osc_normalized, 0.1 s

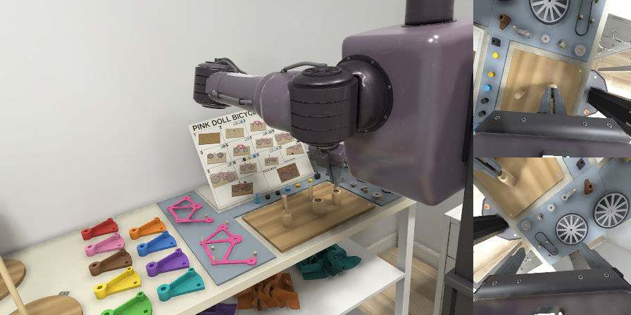R 360 -294 944, -1 1 -100, 84 -55 -1, 110. L 364 -99 895, 3 -24 -97, -99 -13 0, 5. Base. Camera -305 587 1376, 81 -44 -37, -52 -84 -13

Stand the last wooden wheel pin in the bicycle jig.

[0.000, 0.000, 0.000, 0.000, 0.000, 0.000, -1.00, 0.000, 0.002, -0.002, 0.000, 0.000, 0.000, 1.00, 0.000, 0.000, 0.000]
